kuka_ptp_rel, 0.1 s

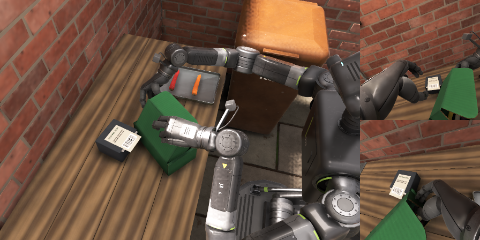R joints 86 27 -60 66 86 -67 61, 664 -66 126, -23 75 -62, 91 -6 -41, 15, tips 15 30 123, 24 60 125, 6 60 124, -10 40 60, -21 40 55. L joints 82 37 -47 125 35 -89 73, 546 97 261, 47 -33 -82, -88 -11 -47, 48, tips 15 -16 124, 24 -78 125, 6 -78 125, -10 -40 66, -22 -39 60. Torso joints 188. Base. Camera 416 543 935, 13 -58 -80, -97 -25 3

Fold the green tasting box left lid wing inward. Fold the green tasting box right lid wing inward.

R: PTP_REL {A1 0.32, A2 -2.08, A3 0.16, A4 -3.13, A5 0.79, A6 -0.58, A7 -1.90}
R: GRIP(15.0)
R: SET_ring({ring_x 0.9, ring_y 0.0, ring_z 0.9})
R: SET_little({little_x -0.3, little_y 0.0, little_z 1.3})
L: PTP_REL {A1 2.52, A2 -3.48, A3 -3.58, A4 -0.84, A5 -3.56, A6 -3.44, A7 -0.20}
L: GRIP(47.8)
SET_base({forward 0.0, left -0.2, turn_left -0.05})
